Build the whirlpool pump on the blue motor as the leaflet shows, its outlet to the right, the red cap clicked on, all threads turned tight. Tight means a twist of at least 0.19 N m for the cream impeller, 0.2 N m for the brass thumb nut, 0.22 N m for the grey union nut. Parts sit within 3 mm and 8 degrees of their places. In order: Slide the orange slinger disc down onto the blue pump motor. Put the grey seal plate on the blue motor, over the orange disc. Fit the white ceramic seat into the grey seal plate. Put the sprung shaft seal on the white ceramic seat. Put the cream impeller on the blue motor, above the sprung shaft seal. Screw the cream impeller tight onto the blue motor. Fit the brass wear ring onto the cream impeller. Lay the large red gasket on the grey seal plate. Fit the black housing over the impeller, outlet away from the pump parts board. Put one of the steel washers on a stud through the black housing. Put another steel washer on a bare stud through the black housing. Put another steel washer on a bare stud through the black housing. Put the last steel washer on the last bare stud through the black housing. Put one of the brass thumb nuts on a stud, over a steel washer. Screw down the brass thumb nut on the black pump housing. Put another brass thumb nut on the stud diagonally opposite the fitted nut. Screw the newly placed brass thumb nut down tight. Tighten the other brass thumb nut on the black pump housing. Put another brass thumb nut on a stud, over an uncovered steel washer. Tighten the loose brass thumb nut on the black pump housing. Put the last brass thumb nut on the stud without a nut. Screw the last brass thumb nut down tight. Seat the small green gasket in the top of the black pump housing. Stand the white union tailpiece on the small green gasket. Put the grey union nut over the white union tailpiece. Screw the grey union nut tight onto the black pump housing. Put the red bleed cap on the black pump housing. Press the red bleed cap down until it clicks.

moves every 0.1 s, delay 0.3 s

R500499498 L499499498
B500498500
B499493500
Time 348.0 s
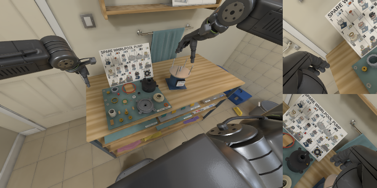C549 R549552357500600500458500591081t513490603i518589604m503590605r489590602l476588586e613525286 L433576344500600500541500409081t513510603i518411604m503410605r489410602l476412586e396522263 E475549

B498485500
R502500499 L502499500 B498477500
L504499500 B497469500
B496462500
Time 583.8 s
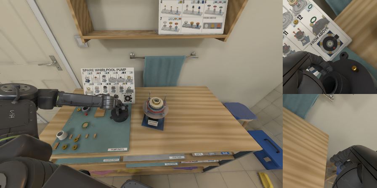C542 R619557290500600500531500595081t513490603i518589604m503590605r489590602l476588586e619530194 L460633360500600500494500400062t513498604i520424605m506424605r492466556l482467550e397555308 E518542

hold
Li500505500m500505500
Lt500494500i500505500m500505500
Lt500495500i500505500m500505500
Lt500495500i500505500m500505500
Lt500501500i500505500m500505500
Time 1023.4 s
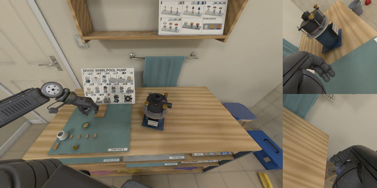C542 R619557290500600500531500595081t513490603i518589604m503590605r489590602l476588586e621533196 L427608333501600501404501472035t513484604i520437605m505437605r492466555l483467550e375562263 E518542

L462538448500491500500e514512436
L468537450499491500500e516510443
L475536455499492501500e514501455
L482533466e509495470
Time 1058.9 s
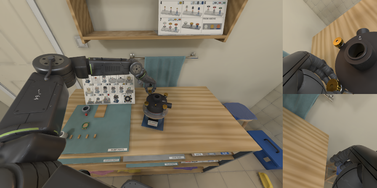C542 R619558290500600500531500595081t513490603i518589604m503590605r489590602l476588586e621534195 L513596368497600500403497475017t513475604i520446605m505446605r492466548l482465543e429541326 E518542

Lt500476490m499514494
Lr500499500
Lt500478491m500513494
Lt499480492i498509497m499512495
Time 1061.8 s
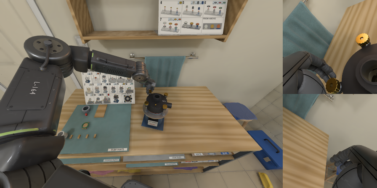C542 R619557290500600500531500595081t513490603i518589604m503590605r489590602l476588586e621533195 L513596367499600498450498413026t513480605i520442605m506442606r492466555l482467549e435526323 E518542

Ll500501501
hold
hold
hold
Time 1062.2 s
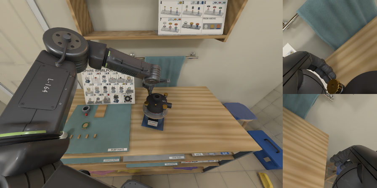C542 R619557290500600500531500595081t513490603i518589604m503590605r489590602l476588586e620533195 L513596368500600499515499401026t513480605i520442605m506441606r492467556l482467549e449522323 E518542

hold
Lt500497500i500502500m500504499
Lt500495500i500504500m500506499
Lt500495500
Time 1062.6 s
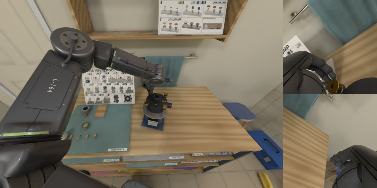C542 R619557290500600500531500595081t513490603i518589604m503590605r489590602l476588586e621533195 L513596368500600500525500403026t513480605i520442605m506441606r492467556l482468550e452522323 E518542

Lt500499500i500500501m499500500
Lt501485495i499505498m499506497r500499499l500499499
Lt503472488i498512495m499513494r500500497l500500498
L499500499500501500500t504466483i498516493m499517492l501500498
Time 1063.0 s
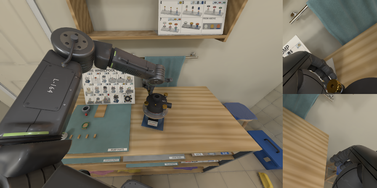C542 R619557290500600500531500595081t513490603i518589604m503590605r489590602l476588586e621533195 L513596368499600500525500403020t513478605i520445605m506445605r492467556l482468550e452522323 E518542

L498499500500511500500t503470486i498514495m499515493l501500498
L498499500500524500500t504467482i498515494m500517491r500500498l501500498
L498499500500541499500t503467483r500500498e461511503
L498499500499554499500t502469485i498514495m500516493r500500498l500500498
L498499499499563499500t501470486i498513496m497515494r500500498l500500498
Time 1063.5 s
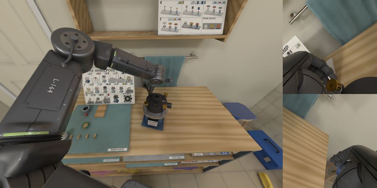C542 R619557290500600500531500595081t513490603i518589604m503590605r489590602l476588586e620533195 L513596368499600500523500403016t513474604i520447604m504446605r492467553l483467548e452522324 E518542

L498499499500566500500t501473487i498511496m497513494r500500498
L498499499501568499500t500476490i499510497m500512495r500500498l500500498
L498499500501568499500t499479491i499509497m501511495r500499498l500499498
L498499500501568498500t499480492
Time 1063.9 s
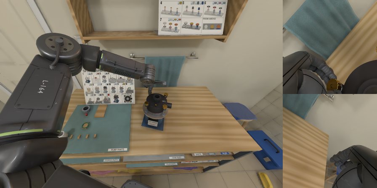C542 R619558290500600500531500595081t513490603i518589604m503590605r489590602l476588586e621534195 L514596368499600499475499403016t514475604i519446604m505446604r492467551l482467546e440526324 E518542

L499499500500568498500
L499499500500568497500t500479492i499510497r500499499l500499499
L499499500499569497500t500477490i499511496m499513494e522541512
L499500499499570497500t500475489i499512496e539530513
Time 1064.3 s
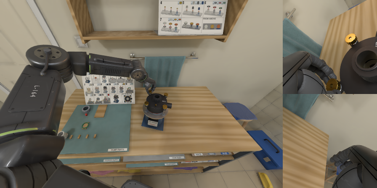C542 R619558290500600500531500595081t513490603i518589604m503590605r489590602l476588586e621534195 L513596368497600499418498443016t514474604i519446605m505445605r492466548l482466544e429534324 E518542

L499499499499566497500m499514494r499499499l500499500
L500499498499550497500t500474488
Lt500473488i498512496m500515494
Lr500499500
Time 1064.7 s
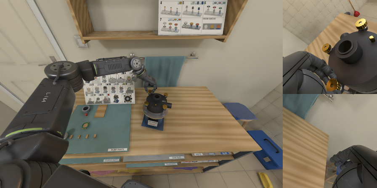C542 R619558290500600500531500595081t513490603i518589604m503590605r489590602l476588586e621534195 L513596368498600501401498510016t514474604i520446605m505446604r492465547l482465543e433546328 E518542

hold
Lt499477490i498510497m501512494
Lt498483494i499506498m501509496
Lt498487496i499504499m500507497
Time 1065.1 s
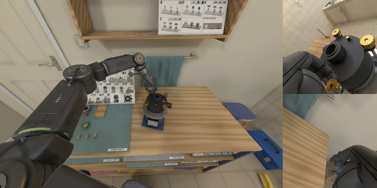C542 R619557290500600500531500595081t513490603i518589604m503590605r489590602l476588586e621533195 L513596368501600500414500551016t514474604i520446604m504446605r491464547l482465543e443549329 E518542

L499499499t500495499i500502500m499503500
Lt501500500i500499500m499500500
Lt501500500i500499500m499499500
Lt501501500i500498500m500498500
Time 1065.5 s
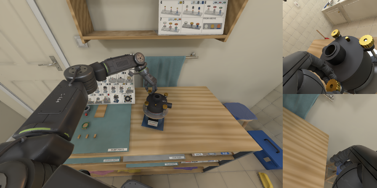C542 R619557290500600500531500595081t513490603i518589604m503590605r489590602l476588586e621533195 L513596368500600500414500551017t512475604i520447604m505446605r492464547l482465543e443550329 E518542

Li500498500m500498500
hold
Lt500500499
L499499499500498500500i500501500
L499499499500487500500
L499499499500472500500e475492496
L499500499501456500500
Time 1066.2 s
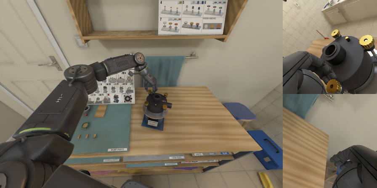C542 R619557290500600500531500595081t513490603i518589604m503590605r489590602l476588586e621533195 L513596368500600500414500551022t513478604i520443605m504443605r492464547l482465543e443550329 E518542

L498499499501445500500e460476489
L498499499501438499500
L499498499500435498500e479454486
L499499498500435498500i500501499
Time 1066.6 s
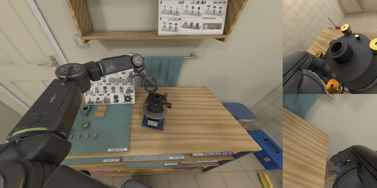C542 R619557290500600500531500595081t513490603i518589604m503590605r489590602l476588586e621533195 L513596368499600501403499524022t513478603i520444605m504443605r492464547l482465543e437548328 E518542

L499499498500436498500e506452489
L499499498500436498500e512471495
L499498499501434498500i500502500
L499498500502433498500i499502500
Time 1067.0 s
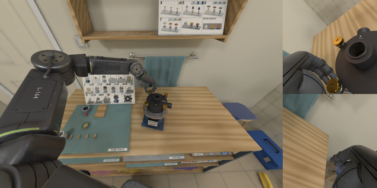C542 R619557290500600500531500595081t513490603i518589604m503590605r489590602l476588586e621533195 L513597368498600500409498458022t513478603i520444605m504443605r492464547l482465543e429536325 E518542

L499497501503432499500m500501500
L500498501502432500500i499502499e550489503
L499498500502434500500i499503499e556489501
L499498499502450500500
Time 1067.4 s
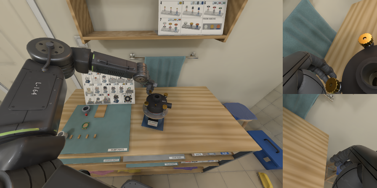C542 R619558290500600500531500595081t513490603i518589604m503590605r489590602l476588586e621534195 L513597368499600498456498410023t513478603i520444605m504442605r492464547l482465543e434528324 E518542

Li500502500
L499499499501486501500t501499500
hold
Li500501500
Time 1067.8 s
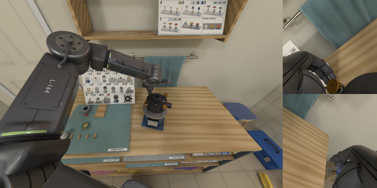C542 R619558290500600500531500595081t513490603i518589604m503590605r489590602l476588586e620534195 L513596368500600500518500402022t513479603i519445604m504443605r492464547l482465543e448524324 E518542

hold
Lt499502501i500498501m501502500r500502508l501503507
Lt500497500i500500501
Lt501487497i499505499m501506498r500501505l500501504
Lt502477493i499511497m500511496r500500498l500499499
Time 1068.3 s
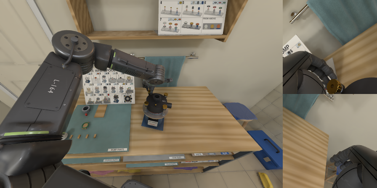C542 R619557290500600500531500595081t513490603i518589604m503590605r489590602l476588586e621534195 L513596368499600500526500403022t513479604i520446605m504443605r492464547l482465543e452524324 E518542

L499499499500501500500t502474490i498513495m499513494r500500498l501500498
L499499499500511500500t502475490r500500498l501500498
L498499499500523500500t502473489i498514495m499514494r500500498l500500498
L498499499500539499500l500500498e467501499
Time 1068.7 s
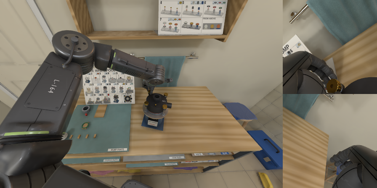C542 R619557290500600500531500595081t513490603i518589604m503590605r489590602l476588586e621534195 L513597368499600500526500403018t514476604i520446605m505446605r492466553l482467548e452524324 E518542

L498499499499552499500t502471488i498515495m500515494r500500498l500500498
L498499499499562500500t502470486m500515493r500500498l500499498
L498499499500567500500e456513497
L498499499500568499500t500475489i499514495m500513494r500499498
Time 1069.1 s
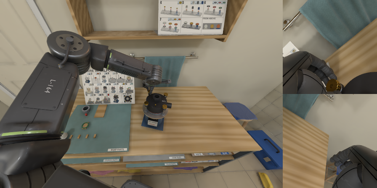C542 R619558290500600500531500595081t513490603i518589604m503590605r489590602l476588586e620534195 L513597368499600500508500400016t514475604i520447605m504447604r492466550l482467546e447524324 E518542

L498499499501568498500t499478492i499513496m501512495l500499499
L498499500501568498500t499480493i499512496m501511496
L498499500501568498500t499482494i498510497m501510496r500499499
L498499500500568498500t500484494i499508497m500509496
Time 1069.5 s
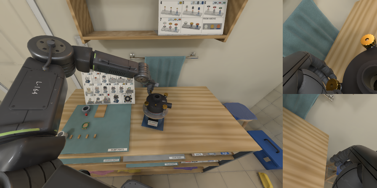C542 R619558290500600500531500595081t513490603i518589604m503590605r489590602l476588586e621534195 L513597368498600499444498417016t515474604i519446605m504446605r492466548l482466544e434527323 E518542

L498499500499569498500t499486496i499507498m500508497
L499499500499569497500t499487496e535536513
L499499499498567497500t499485495i498509497m499510496
L499499498499551497500t499484494
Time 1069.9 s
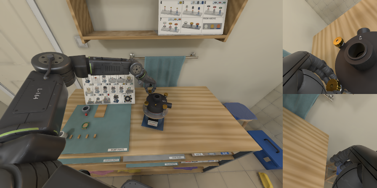C542 R619557290500600500531500595081t513490603i518589604m503590605r489590602l476588586e621534195 L513596368497600501404497473017t513475604i520446605m505446605r492464547l482465543e429539325 E518542

L499499498499532498500t499483494
Lt500480492i499511496m500512495
Lt501477490i499513495m500513494
Lt501475490m500514494
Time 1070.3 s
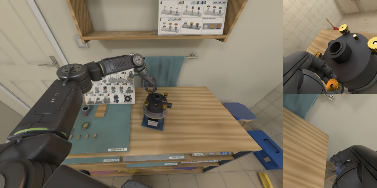C542 R619558290500600500531500595081t513490603i518589604m503590605r489590602l476588586e621534195 L513596368499600501408499540017t513475604i520446605m505446605r492464547l482465543e439549329 E518542

hold
Lt500479492i498510497m500511495
Lt500492497i499504499m500504498
Lt500500499i500499500m500499500
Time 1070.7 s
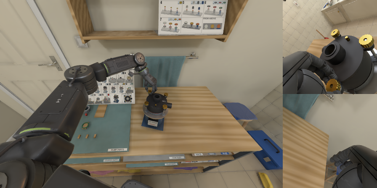C542 R619558290500600500531500595081t513490603i518589604m503590605r489590602l476588586e621534195 L513597368500600500414500552016t513475604i521447605m505446605r492464547l482465543e443550329 E518542

Lt500501500i500498500m499499500
Lt500501500i500498500m500498500
Lt500501500i500498500m500498500
L499499499500498500500
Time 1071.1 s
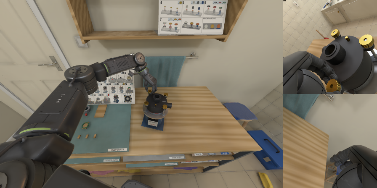C542 R619557290500600500531500595081t513490603i518589604m503590605r489590602l476588586e621534195 L513596368500600500414500552018t513477604i521447605m506445605r492464547l482465543e443550329 E518542

L499500499500488500500
L499500500500474500500e477492496
L498500499500458500500
L498499499500446499500
L498499499501438499500
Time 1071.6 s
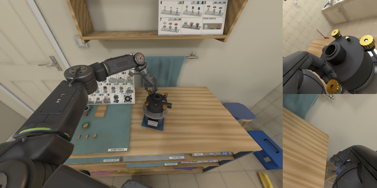C542 R619558290500600500531500595081t513490603i518589604m503590605r489590602l476588586e621534195 L513596368500600500413500549023t513478604i521444605m505443605r492464547l482465543e442550329 E518542

L499498499501435498500e476459487
L500498498501434498500
L500498498501434498500e505453490
L499498497500434498500
